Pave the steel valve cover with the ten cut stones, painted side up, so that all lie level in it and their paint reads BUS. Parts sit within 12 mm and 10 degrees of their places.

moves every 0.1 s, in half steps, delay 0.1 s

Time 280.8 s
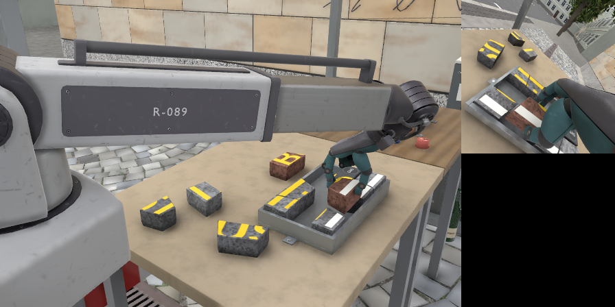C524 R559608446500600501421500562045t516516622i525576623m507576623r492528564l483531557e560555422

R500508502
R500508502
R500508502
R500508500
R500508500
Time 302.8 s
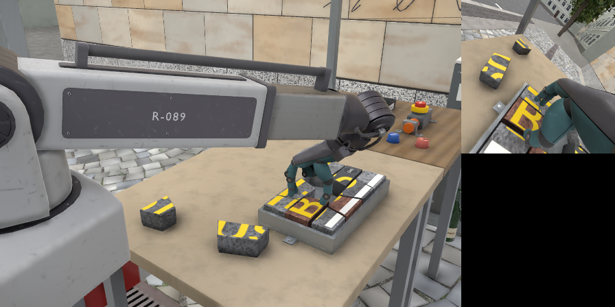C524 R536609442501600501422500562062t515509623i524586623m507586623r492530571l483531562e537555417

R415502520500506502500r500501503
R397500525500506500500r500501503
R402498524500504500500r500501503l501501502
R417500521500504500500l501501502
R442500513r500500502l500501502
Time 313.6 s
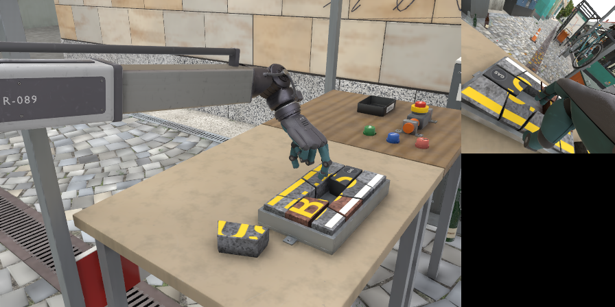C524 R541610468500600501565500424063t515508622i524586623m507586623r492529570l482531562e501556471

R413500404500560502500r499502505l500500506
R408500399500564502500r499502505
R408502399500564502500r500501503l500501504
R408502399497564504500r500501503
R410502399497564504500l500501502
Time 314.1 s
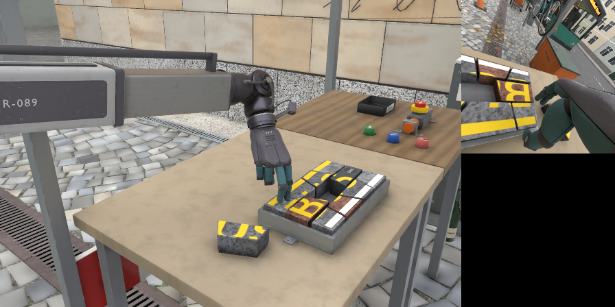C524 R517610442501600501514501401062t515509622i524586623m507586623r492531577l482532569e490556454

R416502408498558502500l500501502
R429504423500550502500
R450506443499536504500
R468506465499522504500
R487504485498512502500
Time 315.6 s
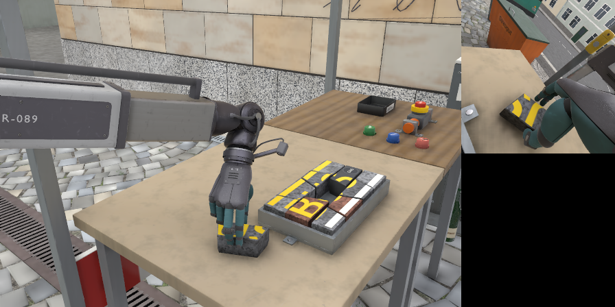C524 R500621423500600500474500404053t515514622i524581623m506581623r491532578l481532570e484565438

Rt500505500i500490500m500489500
R500500500t500500499i499499500m500496499
Rt501514497i499493499m500491497r500499496l501499498
Rt502528492i498488498m499486495l502499496
Rt503532491i499485498m499483495r500499496
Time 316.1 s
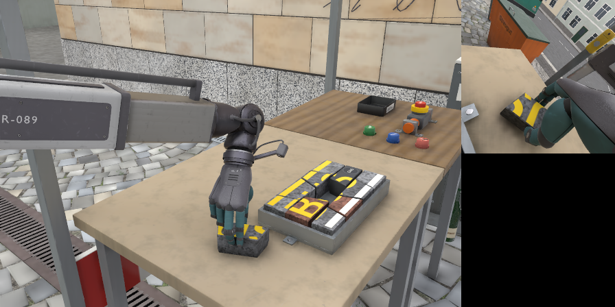C524 R500621423500600500474500404047t515516622i524577623m506577623r492531576l482532568e484565437

R500498502t503533490i498482497m499480494r500499496l502500496
R500484500r500499496l502500496
R504464503r500499496l501499496
R515442509500492500500t502533489i499482497r500499496l501499496
R531426520500482500500
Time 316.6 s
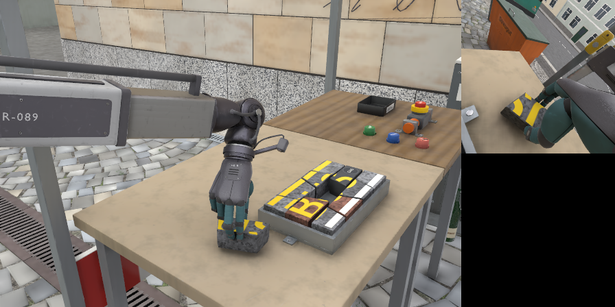C524 R502615424500600501476501403046t516516622i523576623m505576623r492530571l484530561e484560438

R550430536500468500500r500499496l500500497
R572446551500456500500
R588470560500446498500r500499496l500500498
R599488566500440498500
R604496571500436498500t501533489m500481494r500500496l500501499
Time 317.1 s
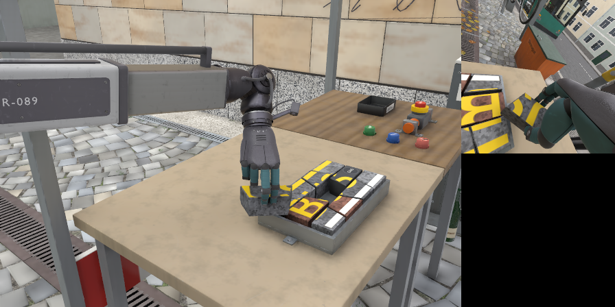C524 R521604437499600501516501401046t515516622i524576623m506576623r492528566l483530558e493551449

R604498573500436498500
R602498571500436498500
R600498570502436498500
R588500562503444496500
R574502551503452496500
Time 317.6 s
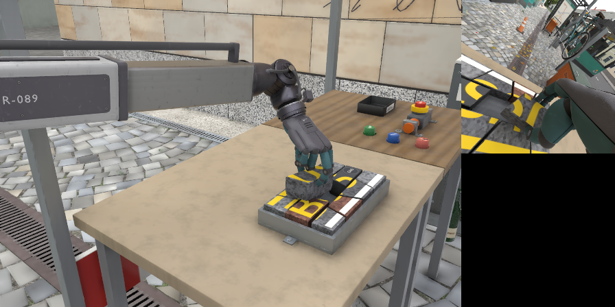C524 R547604455499600500566501425046t514516622i524576623m506577623r492528564l483531556e506551459

R550504534500466498500
R531504520500480498500
R515502509
hold
hold
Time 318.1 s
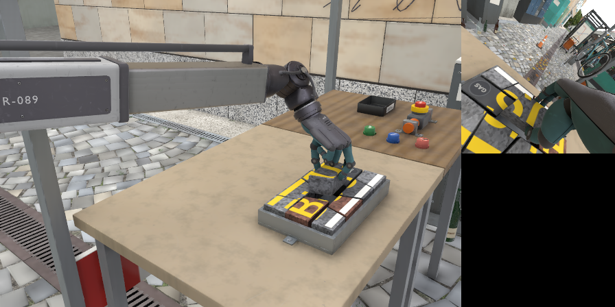C524 R555606461500600500578500438046t514516622i524576623m506577623r492528564l483531556e511553461

hold
hold
hold
R498500502500498500500
R496504501
R496506501500498500500
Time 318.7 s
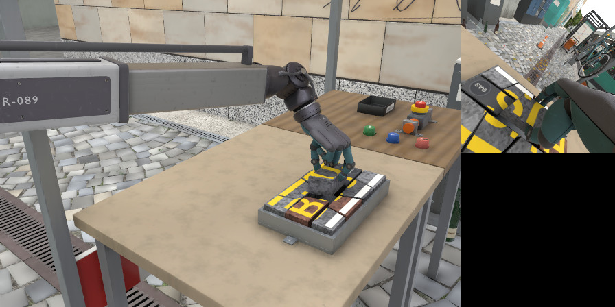C524 R554607461500600500579500438046t514516622i524576623m506577623r492528564l483531556e510553460

R498506502
R500508502
R500508500
R500506500
R500506500
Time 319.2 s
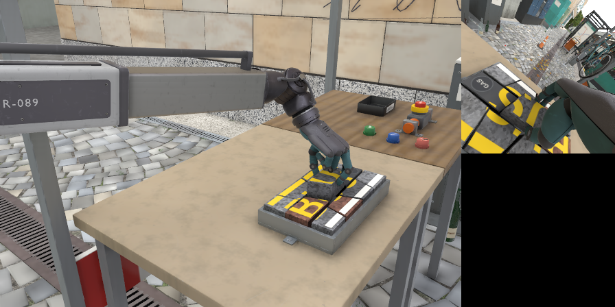C524 R554610461500600500579500439046t514516622i524576623m506577623r492528564l483531556e510556460

R500508500
R500508500t503533489
R500508500
R498508500
R498508500
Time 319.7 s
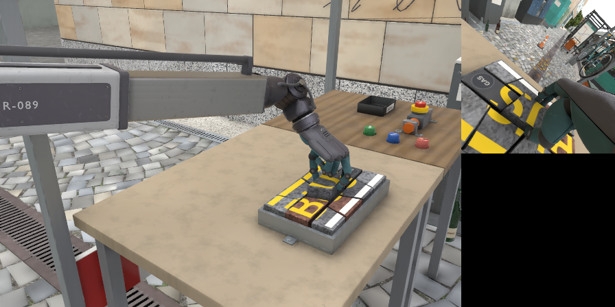C524 R554613461500600500579500439046t515516622i524576623m506577623r492528564l483531556e510559460

R500506500
R500506500
R500506500
hold
hold
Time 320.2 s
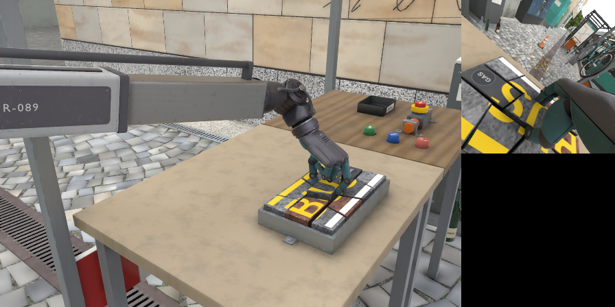C524 R554615461500600500579500439046t515516622i524576623m506577623r492528564l483531556e510561460

R500500502t502525494i499487498m500485496
Rt501509499i500496500m500495499
R500498500t500499500i500501500m500501500r500499500
R500494500m499500500r500499500
R500480500r500501500
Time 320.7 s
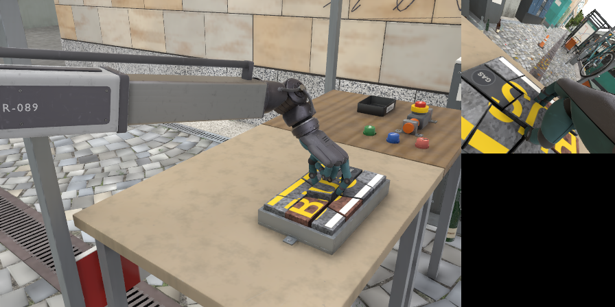C524 R554615461500600501579501439048t515515622i524577623m506578623r492528565l483531557e510561460

R500462500t500499500i500502500m500502500r500500503l500499504
R506436491t500497500i500506500m500505500r499502506l500500504
R516414481t500494500i500509500m501508500r499502506l500500508
R532406459t500492500i500511500m500510500r500501505l500500505
R546414440t500490500i500510499m500511499r500501503l500500506
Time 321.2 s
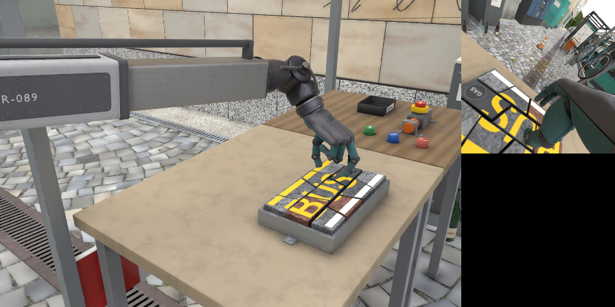C524 R558597456500600500579500439062t515509622i524587623m506586623r492530572l482531564e513545456

R552440431t500491500i500509499m500510500r500501503l500500505
R552466431i500505499m500506500r500501503
R541484447r500501503l500501502
R525496468r500501502l500501502
R511500486
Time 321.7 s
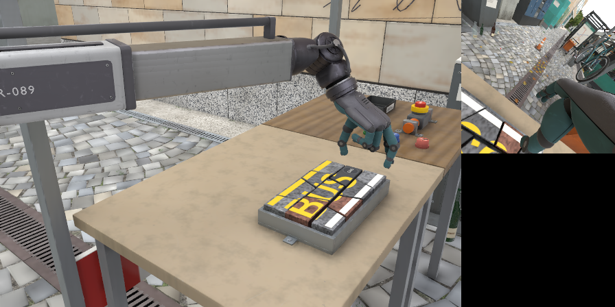C524 R569588441500600501579501439080t515500622i524595622m506595623r492531577l482531569e523537443

Rl500501502
hold
hold
hold
hold
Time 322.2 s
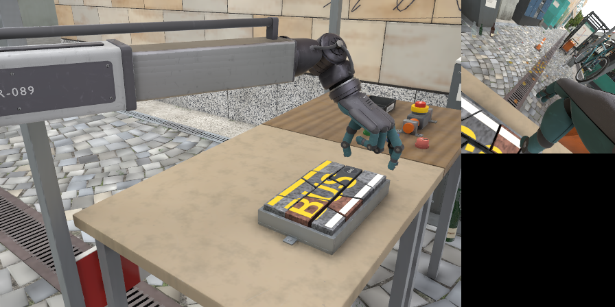C524 R569588440500600500579500439080t515500622i524595622m506595623r492532578l482532570e523537443

hold
hold
hold
hold
hold
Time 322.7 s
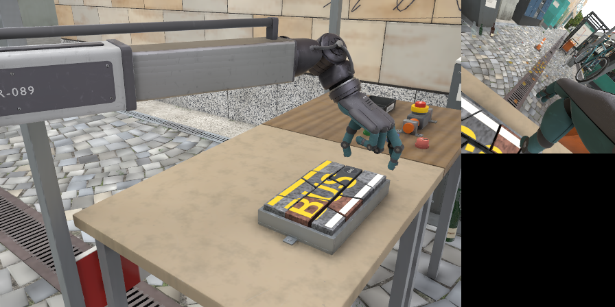C524 R569588440500600500579500439080t515500622i524595622m506595623r492532578l482532570e523537443

done
